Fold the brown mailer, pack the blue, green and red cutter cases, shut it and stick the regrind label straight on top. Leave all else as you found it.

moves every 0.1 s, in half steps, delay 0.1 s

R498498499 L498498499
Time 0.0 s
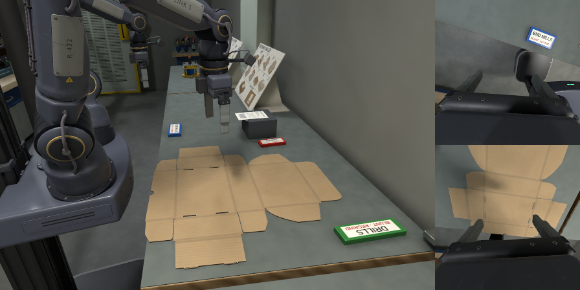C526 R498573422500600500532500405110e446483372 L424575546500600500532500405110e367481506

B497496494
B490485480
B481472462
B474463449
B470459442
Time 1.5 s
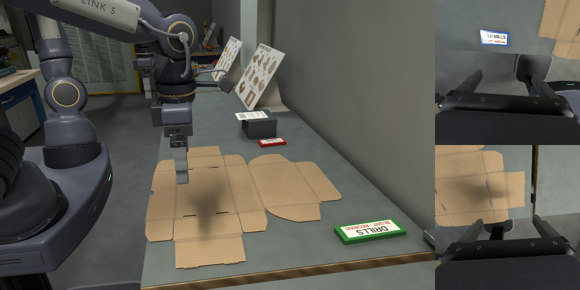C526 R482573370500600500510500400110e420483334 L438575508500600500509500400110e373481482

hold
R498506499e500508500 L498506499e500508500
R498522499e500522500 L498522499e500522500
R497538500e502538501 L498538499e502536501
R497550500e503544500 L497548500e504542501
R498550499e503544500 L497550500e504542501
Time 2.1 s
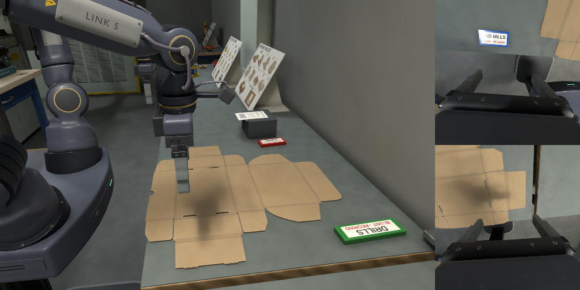C526 R482578370500600500510500400110e421488334 L438580508500600500510500400110e374485482

R498546499e502544501 L498546499e502544501
R497542500e500542500 L498542499e500544500
R497540500e500542500 L497540500e500542500
R497538497e498542499 L497538500e498542499
R498528499e493542499 L498528499e494544498
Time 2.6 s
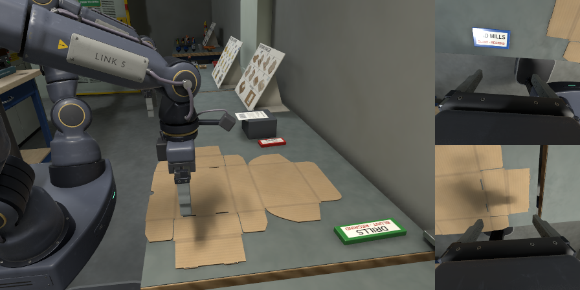C526 R482591370500600500510500400110e421499334 L438593508500600500510500400110e374497482

hold
hold
hold
hold
hold
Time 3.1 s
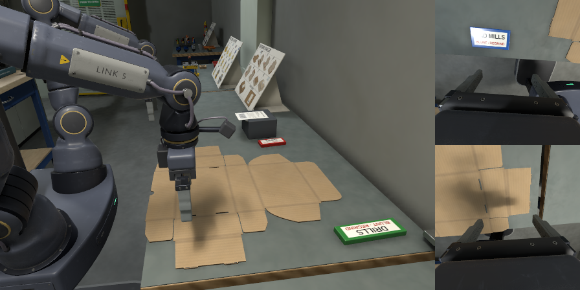C526 R482594370500600500510500400110e420504334 L438596508500600500510500400110e373502482

R484504512500484500483 L524502463
R469506529500468500466 L553504427
R463508537500460500500 L566504409
R465508534500462500460 L565504413
R464506535500462500460 L566504412
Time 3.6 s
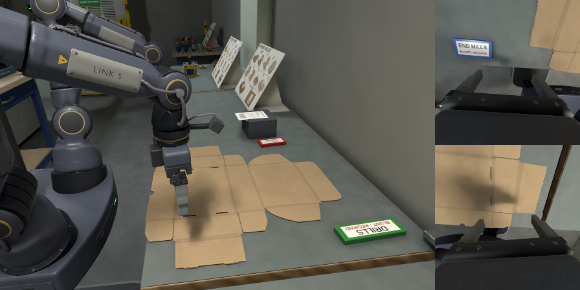C526 R477595376500600500531500405098e419504334 L449596494499600500510500400110e379502485

R464506535500462500460 L565504410
R464508535500460500466 L565504410
R464508532500462500464 L563502412
R461508535502462501500 L565504410
R463506537502460501480 L565504410
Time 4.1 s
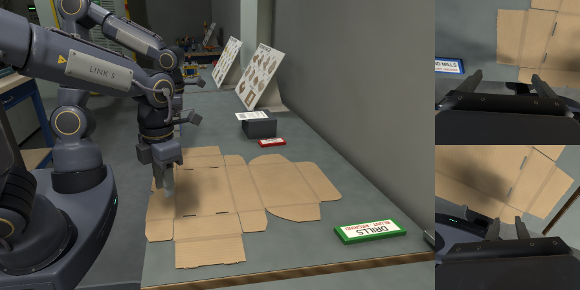C526 R468597385500600499562499422026e419504335 L467598471499600501510501400110e397504489

R464508535500460500500 L566504412
R464508535501462498494 L565502413
R463508534500462500500 L565504410
R464506535500462500495 L563504412
R464506535500462500500 L565508413
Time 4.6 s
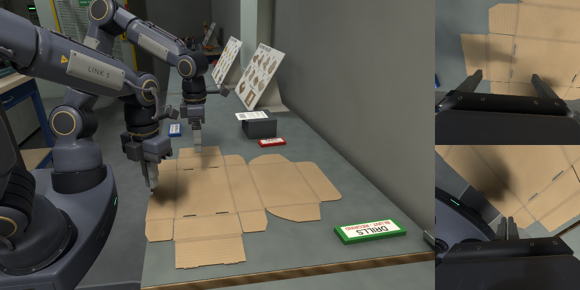C526 R459599393500600500584500446004e420503337 L483599450499600500510501400110e420509484

R464508535502462501500 L561518418
R465510534502460501500 L547550437
R467512532500462500500 L528578461
R469520529500462500500 L513586482
R475530526500462500500 L504574495
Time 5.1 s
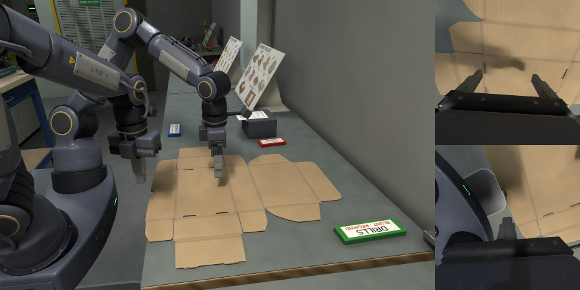C526 R450602403500600500598500482000e424504340 L498611431499600501510501400110e440517473

R481544518500460500500 L499558502
R488550511500464500500 L497542503
R500490497500508500500 L500502500
R504468495 L498502499
hold
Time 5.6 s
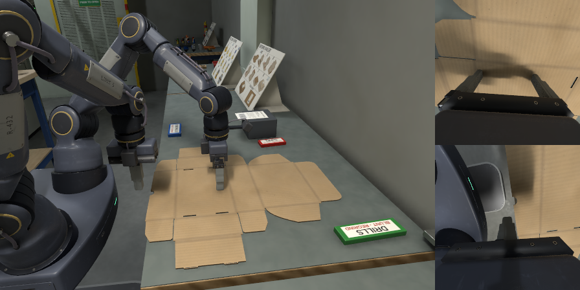C526 R448607406500600499600500498000e430505345 L498619431500600500510500400110e444520472

R499500502500500500500
hold
R497500500500498500500 L499500502
R496510502500492500500 L497506500
R495520503500486500500 L497512500
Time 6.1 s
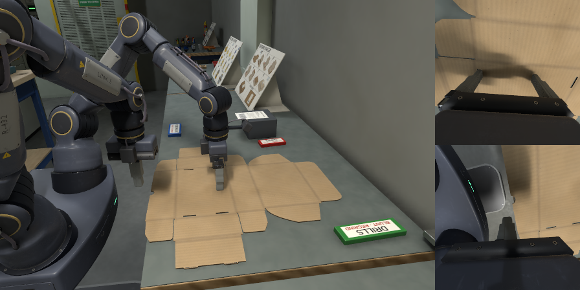C526 R447607406500600499600500498000e428505344 L498619431500600500510500400110e444520472

R496526505501482498500 L497518500
R496522505503484500500 L497524500
R496514502502490501500
R499504502500496500500
R500500500
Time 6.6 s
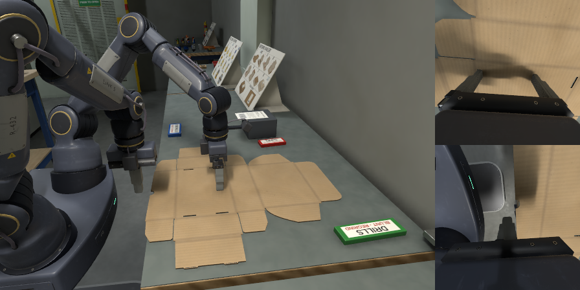C526 R446612407500600500599500510000e433506346 L498619431500600500510500400110e444520471

hold
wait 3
R503498500
hold
R500498500
hold
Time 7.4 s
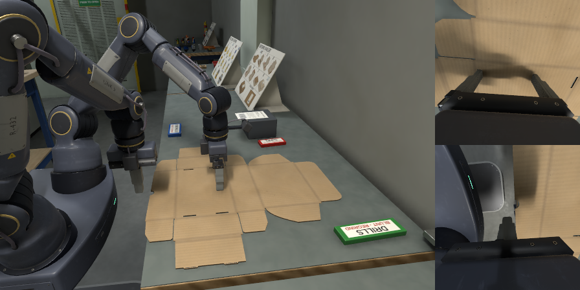C526 R447612407500600500599500510000e433506346 L498619431500600500510500400110e444521471

hold
R503514500 L497528500
R504530501 L494532500
R507538501
R509534502 L494532500500500503500
R517520502
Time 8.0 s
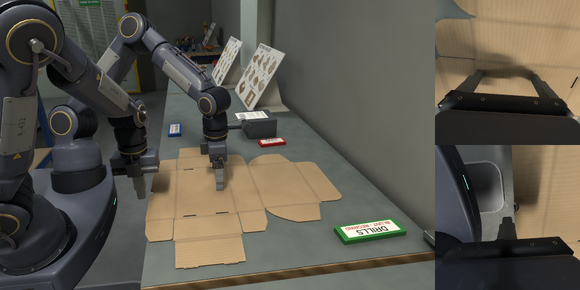C526 R448618407500600500599500510000e436508349 L498619431501600500510500400110e444520471

R526504501
R523490501
R517480502
R519468503
R523458504
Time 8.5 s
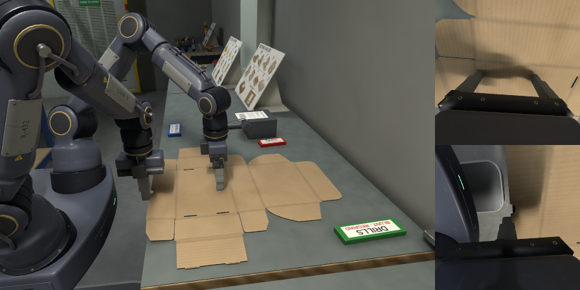C526 R450618407499600500599501511000e439509349 L498619431501600500510500400110e444521471

R531452498
R543450493
R555456489
R563466483501502496500
R569484467500510497500
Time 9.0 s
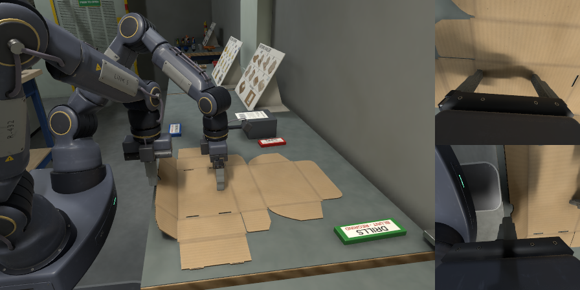C526 R457606407499600500599501511000e434507344 L498619431501600500511500401109e444521471

R572498457500518497500
R568502458500526497500
R566506464498534499500
R556512472500538500500
R531514479501538498500
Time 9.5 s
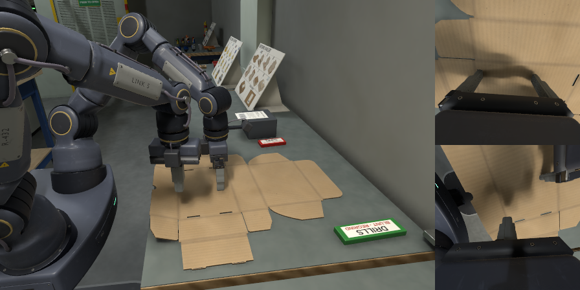C526 R475605397500600500600500492000e436509341 L498619431501600500511500401109e444520471

R480506474501536493500
R432496465502536489500
R412494452502536486500
R414498444503536487500
R429510438505534485500
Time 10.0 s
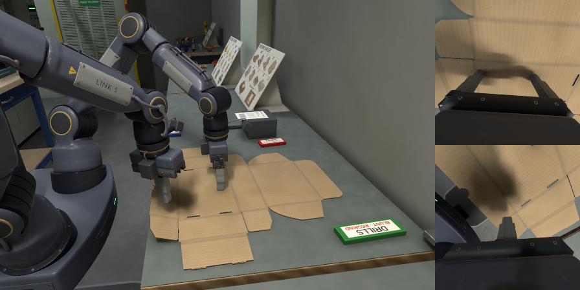C526 R465607387508600501590493457000e424505337 L498619431501600500511500401109e444521471

R449522440506532484500
R481540449506530481500
R504552456507528480500
R510536477505516485500
R504514493
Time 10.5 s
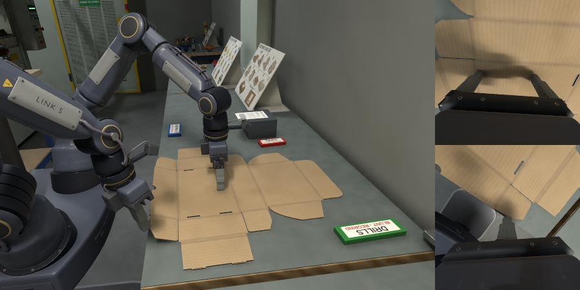C526 R458616373525597503573484433000e407503331 L498619431501600500511500401109e444521471

hold
hold
R491494508496486505500
R481488515493472508500
R479486521492466509500
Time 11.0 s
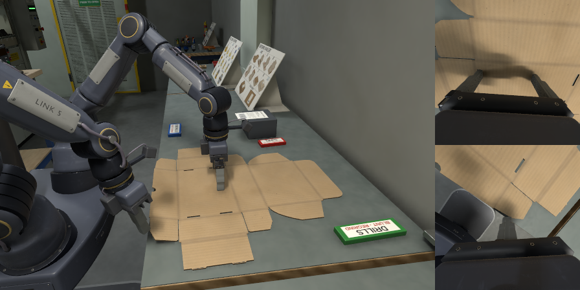C526 R457615374524597503576483438000e407503331 L498619431501600500511500401109e444520471

R481488525492466509500
R482492532494466510500
R483498538495466512500
R488502545495466512500
R492506549495466512500
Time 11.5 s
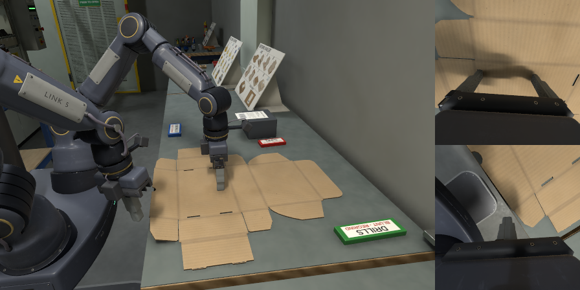C526 R452613382514599503593487466000e410503332 L498619431501600500511500401109e444521471

R492508552496468510500
R491508553495466512500
R491508553495466512500
R495508554496466510500
R502512555496468507500
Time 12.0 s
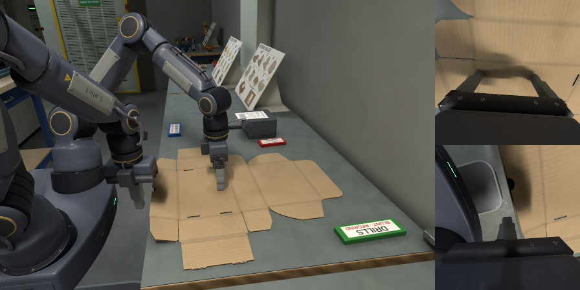C526 R450615395503600501600497496000e425504339 L498619431501600500511500401109e444520471

R508516555498468506500
R515514537500480503500
R519504514
R519486503
R518470500
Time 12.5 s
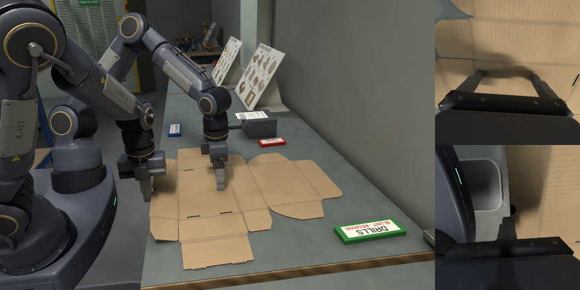C526 R452618405499600500599500515000e437508347 L498619431501600500511500401109e444520471

R528460495
R536456489
R551456484498500499500
R560464480
R569478470498508499500
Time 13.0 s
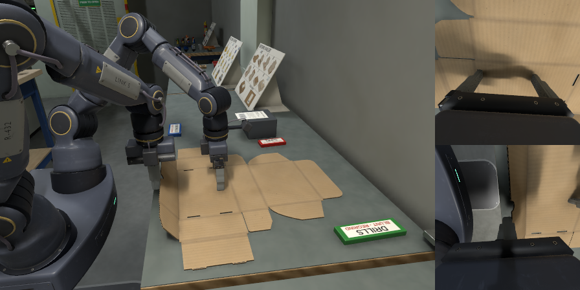C526 R459608404499600501599501515000e434507343 L498619431501600500511500401109e444521471

R574488458500518497500e510510479
R574500458498528499500e516512485
R575508462498536499500
R562514472498538499500
R539514473498540496500
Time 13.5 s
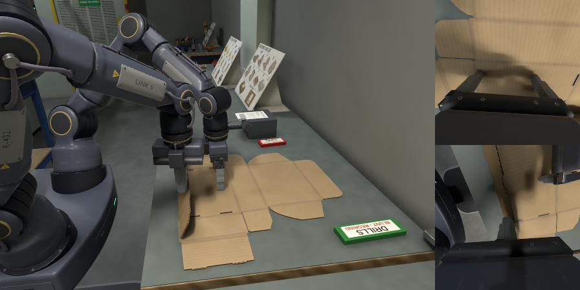C526 R478606396499600501600501494000e437510340 L498619431501600500511500401109e444521471

R486506467501540493500
R435498456502538489500
R411496444502538486500
R415500436505536485500
R433510437506534484500
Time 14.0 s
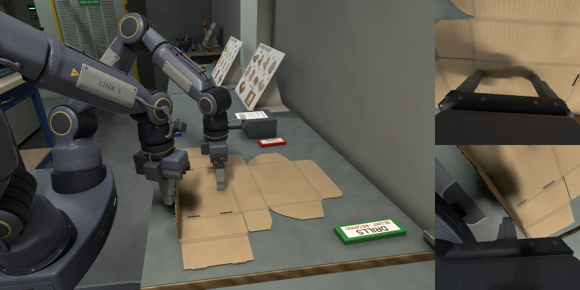C526 R468607385508600501592493461000e425505336 L498619431501600500511500401109e444521471

R452522440506534484500
R484540449507530482500
R507552456507526480500
R508536475506516487500
R502512494
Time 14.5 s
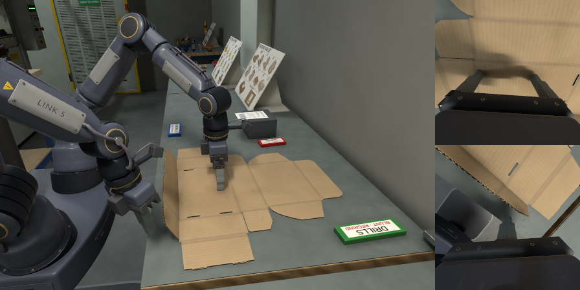C526 R462616371525597504576483437000e408503330 L498619431501600500511500401109e444521471

hold
R502500501497500500500
hold
hold
hold
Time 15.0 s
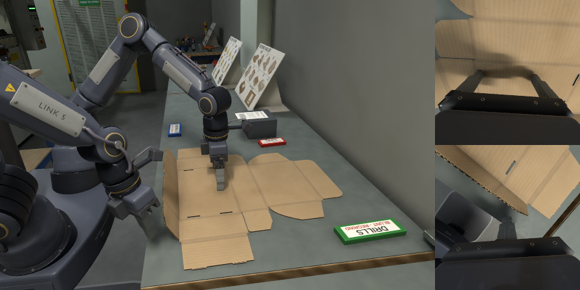C526 R462616371526597504575482436000e408503331 L498619431501600500511500401109e444521471

hold
hold
R499500502
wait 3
R517504502505508488500
R536508505508514478500
R540510506510516474500
R542506507510518474500
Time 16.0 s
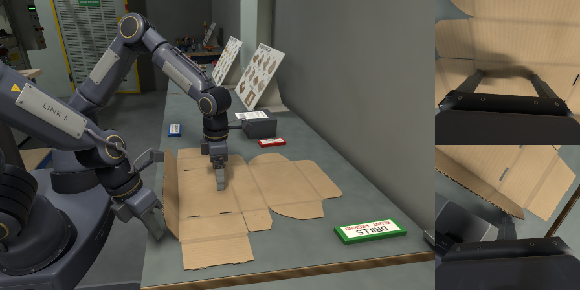C526 R465617371533594505570479432000e410503331 L498619431501600500511500401109e444521471

R540494506513522485500
R541484504515528495500
R547478509516532500500
R548476521517532502500
R546474535517532502500
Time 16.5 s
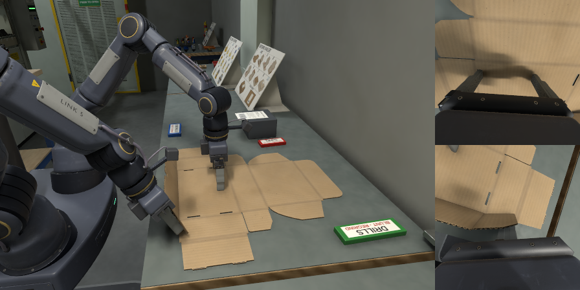C526 R476615373545589506550481416000e415503333 L498619431501600500511500401109e444521471

R537476548516532500500
R521480564517532499500
R505486571517530499500
R489494567515524498500
R479502564511520496500
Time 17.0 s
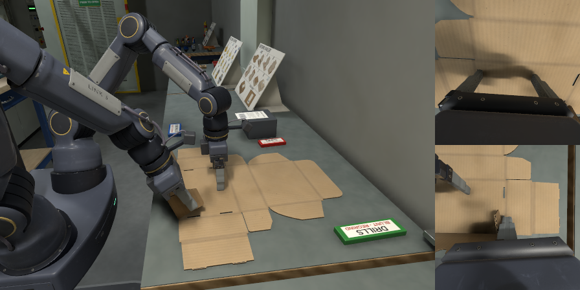C526 R484610388547588507522496402000e422504338 L498619431501600500511500401109e444521471

R468512552507512498500
R462518541
R468518525
R478512513
R489506504
